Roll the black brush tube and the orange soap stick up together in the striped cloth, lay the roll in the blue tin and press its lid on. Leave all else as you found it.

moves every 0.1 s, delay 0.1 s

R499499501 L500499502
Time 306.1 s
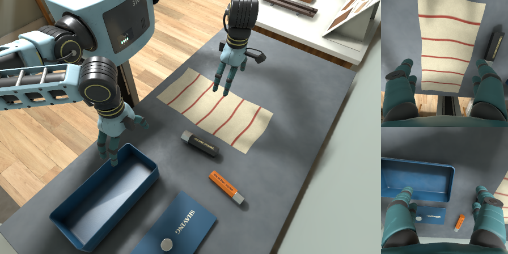C556 R457637332500600500552500585111t519434631i519566631m481566631r481434631e380585329 L533639393500600500448500415111t519566631i519434631m481434631r481566631e537594469

hold
R500500500501500499500
R500501499503499497500e497506500 L499500501
R501502497505498495500
R503503496507497493500
R506505496509495492500
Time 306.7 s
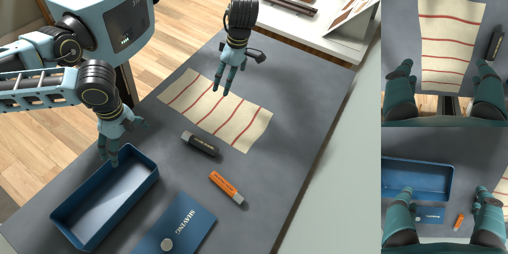C556 R457637332503600503551496586111t519434631i519566631m481566631r481434631e379587329 L533639393500600500448500415111t519566631i519434631m481434631r481566631e537594469

R511508497511493490500e500529495
R517510501512489489500e504534493
R524510506512485487500e511541491
R531510512512481486500e523547488
R538510518511477486500e530539488
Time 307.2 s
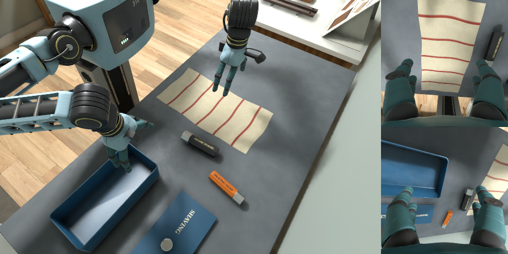C556 R462640331515597519540476589111t519434631i519566631m481566631r481434631e380601326 L533639393500600500448500415111t519566631i519434631m481434631r481566631e537594469

R546507525508472486500e542530487
R550504532505468487500e551519487
R552500537501465488500e558510489
R550498539496464490500e561497491
R547495539492464491500e563485495
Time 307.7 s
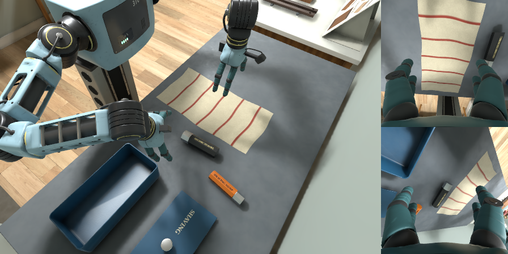C556 R483644342520589542491459591111t519434631i519566631m481566631r481434631e398614321 L533639393500600500448500415111t519566631i519434631m481434631r481566631e537594469

R542494535487465493500e561475499
R536493529484467495500e557466503
R530493520481470497500e550460508 Le500500499
R524491512480473499500e543455512
R519490504479478500500e534457514
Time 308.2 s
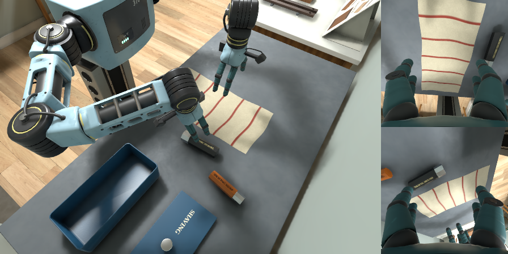C556 R501642355507594532442477578111t519434631i519566631m481566631r481434631e424603320 L533639393500600500448500415111t519566631i519434631m481434631r481566631e537594469

R515489498480482500500e527461515
R512490494482486500500e520465515
R508491493485490500500e514471513
R505492493489493501500e510479510
R502494496493496500500e507487507
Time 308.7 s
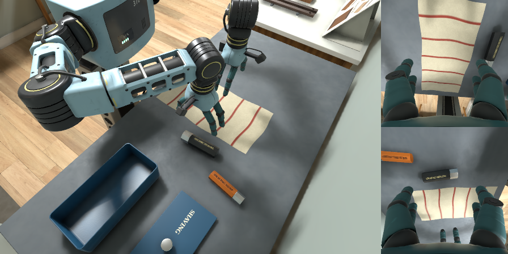C556 R508638354501600508423495564111t519434631i519566631m481566631r481434631e435587326 L533639393500600500448500415111t519566631i519434631m481434631r481566631e537594469

hold
R500499500
R499499501500500500500
R499500501
hold
hold
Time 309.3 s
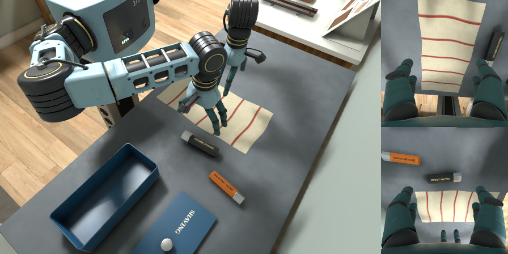C556 R509637352500600500420500560111t519434631i519566631m481566631r481434631e436583328 L533639393500600500448500415111t519566631i519434631m481434631r481566631e537594469

hold
R499499501
R499499502
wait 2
R499499501
hold
Rt500501500i500499500m500499500r500501500 Lt500499500i500501500m500501500r500499500
R499501501500503500500t500503501i500495502m500495502r500505502 L501499505500498500500t500497501i500505502m500505502r500495502
R499504501500507500500t500501500i500499500m500499500r500501500 L503499510500494500500t500499500i500501500m500501500r500499500
R499509501500513500500t500504501i500493502m500493502r500507502 L507499518500490500500t500495501i500507502m500507502r500493502
R499512501500517500500t500500499i500501499m500501499r500499499 L509500524500486500500t500500499i500499499m500499499r500501499
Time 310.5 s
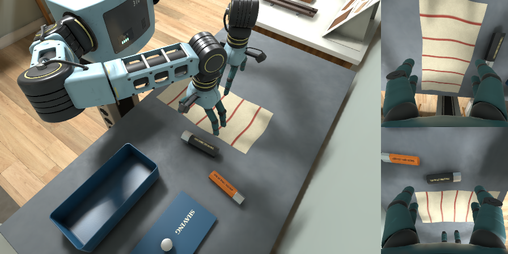C556 R509637352500600500422500563111t519436632i519563632m481563632r481437632e436583328 L534639395500600500450500413111t519564632i519436632m481436632r481564632e537594470

R499514501500520500500t500504499i500498499m500498499r500502499 L511500529500483500500t500497499i500503499m500503499r500497499
R499515501500522500500i500499499m500499499r500501499 L512500531500481500500t500493501i500510502m500510502r500490502
R499515501499522500500t500505500i500497499m500497499r500503499 L513500532500480500500t500499500i500500499m500500499r500500499
R499515501500522500500t500505500i500496499m500496499r500504499 L513500532500480500500t500496501i500505501m500505501r500495501
R499515501500522500500t500505501i500496500m500496500r500504500 L512500532500481500500t500487502i500518502m500518502r500482502
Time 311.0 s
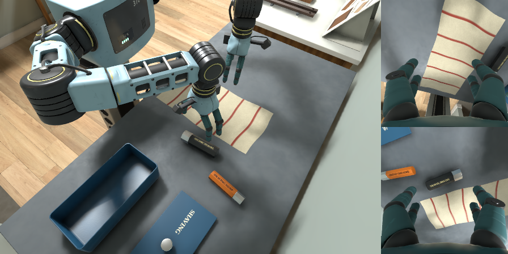C556 R509644352500600500444500583103t519441631i519560631m481560631r481440631e436585327 L539639406500600500473500404098t519558632i519443633m481443633r481557633e539595482

R499515501500522500500t500505500i500495500m500495500r500505500 L512500532501481500500t500497499i500502499m500502499r500498499
R499516500500522500500t500504500i500495500m500495500r500505500 L512500532501481500500t500499499i500499498m500499498r500501498
R499516500500522500500t500504500i500495500m500495500r500505500 L513500532501480500500t500501498i500496497m500496497r500504497
R499516501500522499500t500504500i500495500m500495500r500505500 L513500532500481500500t500497499i500500498m500500498r500500498
R499515501499522500500t500502500 L513500532500481500500t500496499i500503499m500503499r500497499
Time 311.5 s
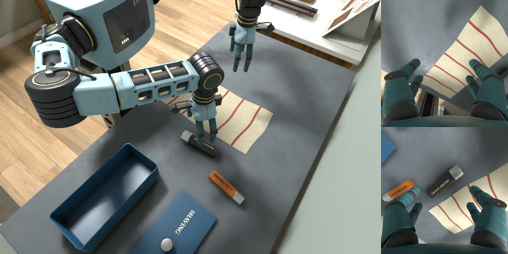C556 R509651352500600500475500597088t519448631i519553631m481553631r481447631e437587327 L545639420500600500503500400089t519553631i519447632m481447632r481553632e539596496

R499515501499522500500t500512500i500482501m500482501r500518501e503501501 L512500532500481500500t500496500i500505500m500505500r500495500
R499515500500522500500t500504500i500495500m500495500r500505500 L512500531501480500500t500493501i500511501m500511501r500489501
R499515500500522499500t500504500i500496500m500496500r500504500 L512500531501480501500t500498500i500502500m500502500r500498500
R499515500500522499500t500505499i500495499m500495499r500505499 L512499531501481501500t500493500i500509500m500509500r500491500
R499515500500523500500t500501500i500500499m500500499r500500499 L512499532500481500500t500499500i500500499m500500499r500500499
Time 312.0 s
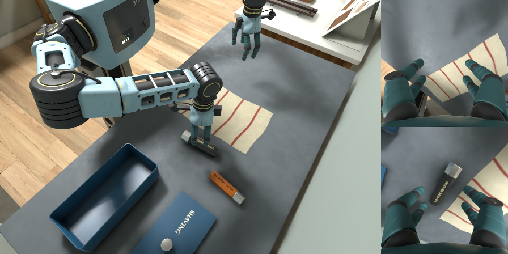C556 R509657353500600500505500600070t519456631i519543632m481543632r481457632e438588327 L550639432500600499530499404075t519546631i519454631m481454631r481546631e537597508

R499514500500523500500t500505500i500492500m500492500r500508500 L513500532500481500500t500494500i500510500m500510500r500490500
R499511500500522500500t500502500i500499500m500499500r500501500 L513500532500480500500t500499500i500501500m500501500r500499500
R499508501500521499500t500506500i500491500m500491500r500509500 L512500531501480500500t500493500i500510500m500510500r500490500
R499505500500518500500t500501500i500499500m500499500r500501500 L511500530501481500500t500499500i500501500m500501500r500499500
R498504500500515500500t500501500 L511500529501482500500t500495499i500508499m500508499r500492499
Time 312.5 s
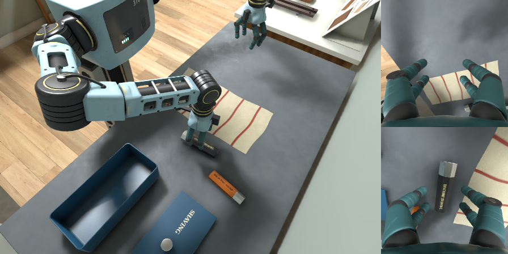C556 R509663353500600500542500591059t519462631i519538631m481538631r481462631e439590327 L557639448500600499559499419063t519540631i519461631m481461631r481539631e532599519

R499502500500509500500 L509500525500485500500t500499500i500501500m500501500r500499500
Ri500501500 L507499519500489500500t500498500i500499500m500499500
L504499511501493499500i500498500m500498500r500502500
L501499505
Lr500501500
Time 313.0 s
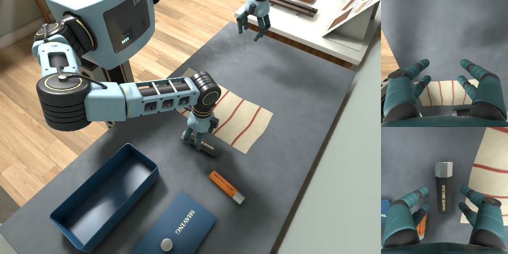C556 R509664353500600500554500584057t519463631i519537631m481537631r481463631e439590327 L561639458500600499574500433056t519537631i519464631m481464631r481535631e529600526

L499499500500500500500
hold
hold
hold
L498500500
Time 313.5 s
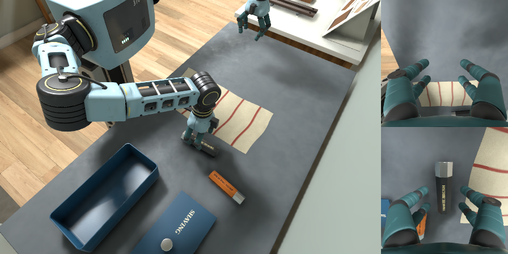C556 R509665353500600500554500584057t519463631i519537631m481537631r481463631e439590327 L561639458500600500575500434056t519536631i519464631m481464631r481536631e529600526

R498499499 L497499500
hold
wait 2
R498508500500501500500t500501500i500499500m500499500r500501500
R497517501t500504500i500494500m500494500r500506500
R496524501t500503500i500497500m500497500r500503500
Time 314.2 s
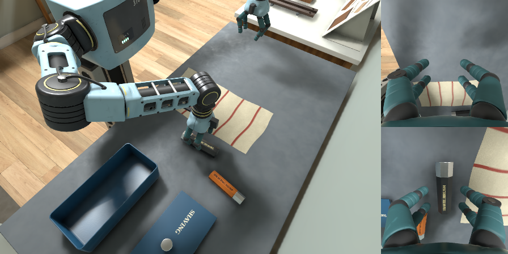C556 R509665352500600500554500584057t519463631i519537631m481537631r481463631e439591327 L561639458500600500575500434056t519536631i519464631m481464631r481536631e529600526

R497524501t500505499i500492499m500492499r500508499
R498521500t500501500i500499500m500499500r500501500
R498516500t500505500i500492499m500492499r500508499
R498509500t500500501i500502500m500501500r500499500
Ri500502500m500502500r500498500
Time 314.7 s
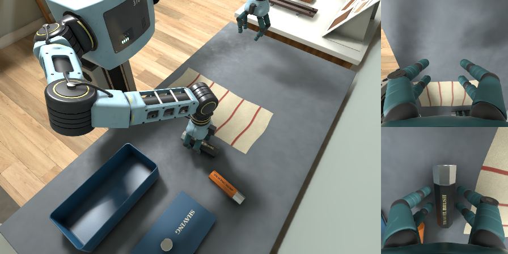C556 R508675353500600500554500584046t519468631i519530631m481531631r481469631e440595327 L561639458500600500575500434056t519536631i519464631m481464631r481536631e529600526

Rt500498500
Rt500505499i500495500m500495500r500505500
Ri500495500m500495500r500505500
Rt500505500
Rt500504500i500495500m500495500r500505500
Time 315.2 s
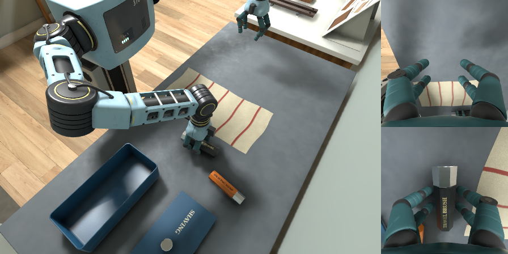C556 R508676353500600500554500584040t519472631i519528631m481528631r481472631e440595327 L561639458500600500575500434056t519536631i519464631m481464631r481536631e529600526

R499500500t500504500i500495500m500495500r500505500
Rt500502500m500499500r500505500
Rt500503500i500495499m500495499r500505499
Rt500509498i500486496m500486496r500514496
Rt500514495i500478492m500477492r500522492
Rt500515495i500477492m500477492r500523492
hold
Rt500513496
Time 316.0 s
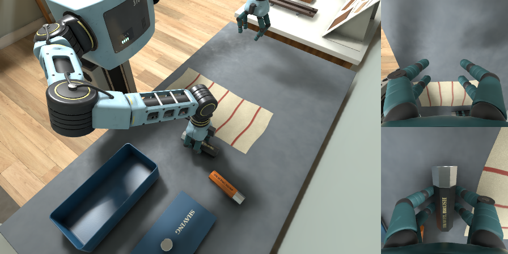C556 R508676353500600500554500584032t519476630i519525631m481525631r481476631e440595327 L561639458500600500575500434056t519536631i519464631m481464631r481536631e529600526

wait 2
R499488500e499492501
R499475502 L499499500500499500500t500499500i500501500m500501500r500499500e500495499
R500462509 Lt500496500i500507500m500507500r500493500e500495499
R501456516500498500500 L499499500500498500500t500497500i500502500m500502500r500498500
R502464522500489500500 L498499500500498500500t500494499i500508499m500508499r500492499
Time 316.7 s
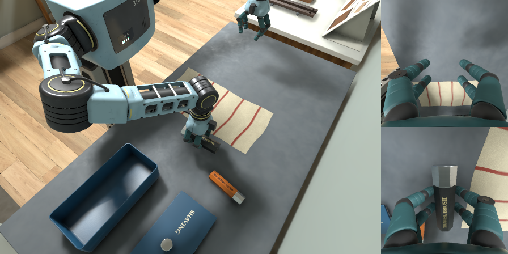C556 R508667354500600500554500584032t519476630i519525631m481525631r481476631e439591327 L561639458500600500576500435051t519534631i519467631m481467631r481533631e529599526

R503476526500479500500 L499500500500497500500t500499500i500501500m500501500r500499500
R504488532500471500500
R504494538500468500500 L499500500500497500500t500499500i500501500m500501500r500499500
R504498544500466500500 L498499500500497500500t500499500i500500501m500500501r500500501
R505499547501466500500 L498499501500497500500t500499500r500499500
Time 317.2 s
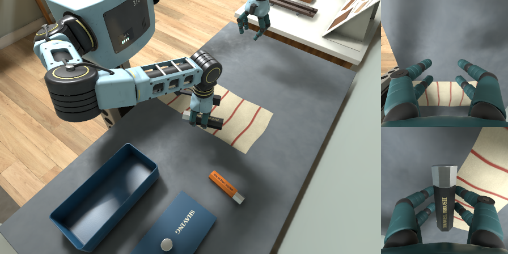C556 R510659366500600499527500596032t519476630i519525631m481525631r481476631e444587330 L561639458500600500578500437046t519532631i519469631m481469631r481531631e529599526

R505500549501466500500 L499499500500497499500t500496499i500506499m500506499r500494499
R505499549501466500500 L499499500500497499500t500497500i500503500m500503500r500498500
R505500548500466500500 L499499500500497500500t500494499i500509498m500509498r500491498
R505500546500467500500 L498499500500497500500t500498500i500501500m500501500r500499500
R504502539500467499500 Lt500497500i500507499m500506499r500493499
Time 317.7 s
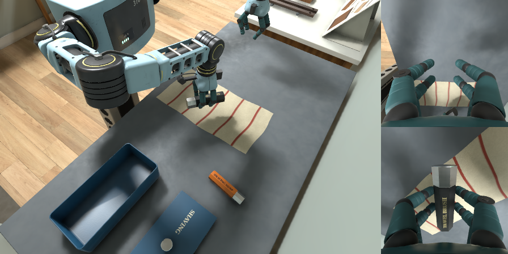C556 R513659387500600500475500597032t519476630i519525631m481525631r481476631e455588339 L561639458500600500581500441037t519527630i519474631m481474631r481527631e529599526

R503504532501469499500 L498500499500498500500t500502501i500499501m500499501r500501501
R502509525501473499500 L498499499500497500500t500498500i500504500m500504500r500496500
R501515522501479500500 L498499499500497500500t500498501i500499501m500499501r500501501
R501522518500483500500e512510513 L499499500500497500500t500497499i500505499m500504499r500496499
R500527513500485500500e510512510 Lt500499500i500499500m500499500r500501500
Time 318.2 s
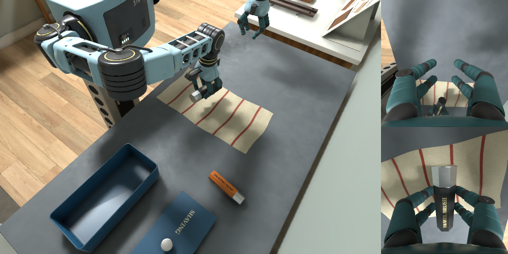C556 R515663402500600500434500575032t519476630i519525631m481525631r481476631e463591347 L561639458500600500583500445030t519524631i519477631m481477631r481523631e529599526

R500528508500486499500e507514506 L499499500500498500500
R499526503501488499500e505512504 L498499499500498500500i500499501m500500501r500501501
R498520501501492499500e503510502 Lt500497499i500505499m500505499r500495499
R498513499t500510497i500483494m500483494r500517494 Lt500501500i500499500m500499500r500501500
Rt500503500i500494499m500494499r500506499 Lt500500501m500499500
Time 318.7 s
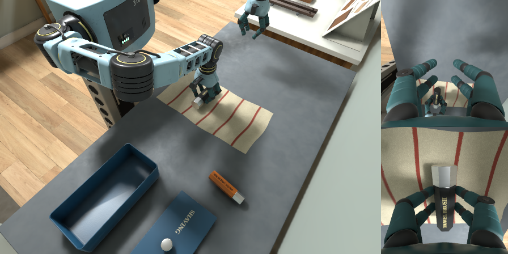C556 R515674405500600500421500562032t519476630i519525631m481525631r481476631e467596350 L561639458500600500585500447026t519523630i519480631m481479631r481521630e529598526

R499502499t500499500i500501500m500501500r500499500 Lr500503501
Rt500497500i500503500m500503500r500497500
Rt500496500i500504500m500504500r500496500
hold
Rr500497500
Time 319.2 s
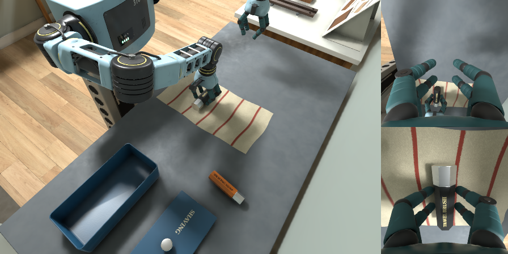C556 R515675405500600500421500562040t519472631i519528631m481528631r481473631e467597350 L561639458500600500585500447030t519523631i519477631m481478631r481523631e529598526

Rt500498500i500502500
Rm500501500r500498500
Rm500501500
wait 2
R499488499
R499477495
R501469484500497500500
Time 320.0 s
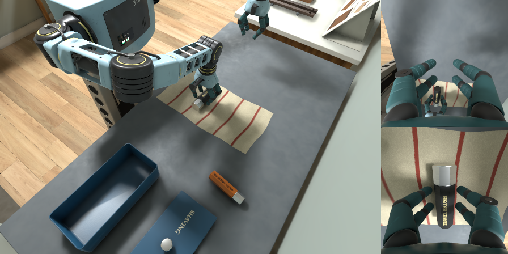C556 R515673405500600500421500562044t519470631i519530631m481530631r481470631e467596349 L561639458500600500585500447030t519523631i519477631m481478631r481524631e529598526

R502469473500492500500t500499500i500501500m500501500r500499500
R504477461500483500500
R505487453500475501500
R507495442499469500500m500501500 L499500500
R508499434499467500500t500499500i500501500r500499500
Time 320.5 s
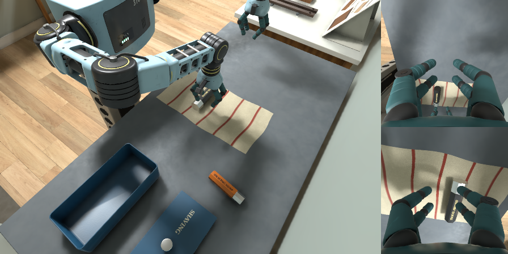C556 R517663390500600501410500543045t519469631i519531631m481531631r481469631e460592342 L561639458500600500585500447030t519523631i519477631m481478631r481524631e529598526

R508500428499466500500
R508500426499466500500m500501500r500499500
R508500426499466500500
R509499426499466500500t500499500i500501500m500501500r500499500
R509499426499466500500
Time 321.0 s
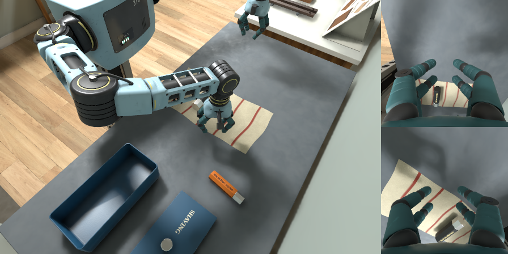C556 R521663359500600501400500493047t519468631i519532631m481531631r481469631e451596333 L561639458500600500585500447030t519523631i519477631m481478631r481524631e529598526

R509500426499466500500i500501500m500501500r500499500
R508500430499466499500
R507500435499467499500
R506501447499471499500
R505503458499476499500i500501500m500501500r500499500 L499499500500499500500
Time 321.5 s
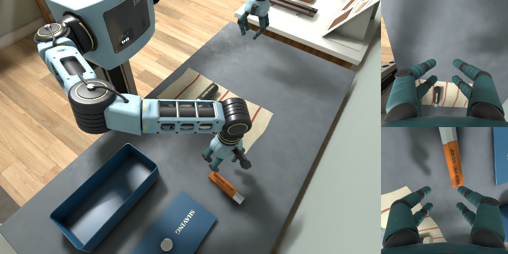C556 R525663328499600501416500445048t519468631i519532631m481532631r481468631e449599331 L561639458500600500585500447030t519523631i519477631m481478631r481524631e528598526

R504507470499482499500
R503510478499488499500
R501509487499493500500
hold
hold
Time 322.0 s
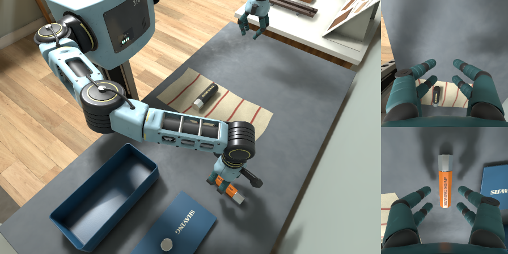C556 R527666316499600500431500428049t519468631i519533631m481533631r481467631e452603334 L561639458500600500585500448030t519523631i519477631m481478631r481524631e529598526

hold
hold
R500506499500501499500t500501500i500499500m500499500r500501500
R501513497t500504499i500493499m500493499r500507499
R501520497500501499500t500503500i500497500m500497500r500503500
R500522498t500504500i500493499m500493499r500507499
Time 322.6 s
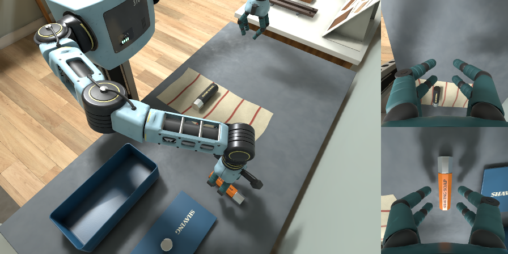C556 R527668316500600500430500428046t519469630i519531631m481531631r481469631e453604334 L561639458500600500585500448030t519523631i519477631m481478631r481524631e529598526

R499519500499501499500t500499501i500500501m500500501r500500501
R498515500t500504500i500492499m500492499r500508499
R498509500t500500501i500501501m500501501r500499501
hold
hold
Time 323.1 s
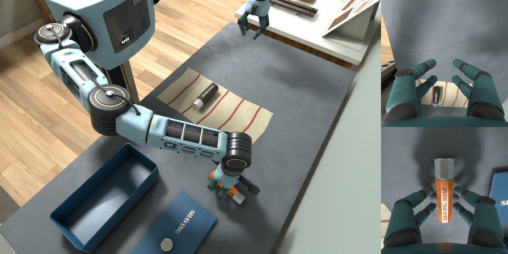C556 R528676315501600499430500429036t519472631i519525630m481525630r481475630e454608335 L561639458500600500585500448030t519523631i519477631m481478631r481524631e529598526

Rt500506500i500495500m500495500r500505500
Ri500495500m500495500r500505500
Rt500506500i500495500m500495500r500505500
Rt500506500i500495500m500495500r500505500
Rt500506500i500495500m500495500r500505500
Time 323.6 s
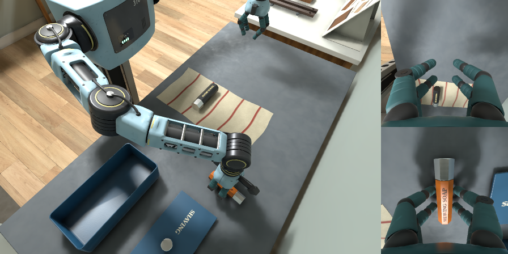C556 R528677315501600499430500429029t519477631i519523631m481523631r481477631e454608335 L561639458500600500585500448030t519523631i519477631m481478631r481524631e529598526

Rt500502500i500499500m500499500r500501500
Rt500507497i500490497m500490497r500509497
Rt500512495i500481493m500481493r500517493
Rt500516493i500475489m500475489r500523490
Rt500515494m500476490r500522491
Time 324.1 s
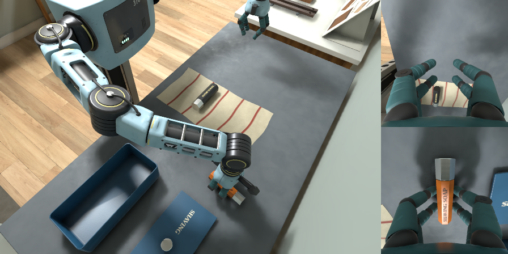C556 R528677315501600499430500429025t519480631i519522631m481521631r481480631e454608335 L561639458500600500585500448030t519523631i519477631m481478631r481524631e529598526

Ri500476490
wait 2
R499487500
R499473502
R499458509
R498453518500502500500
R498461530501510500500
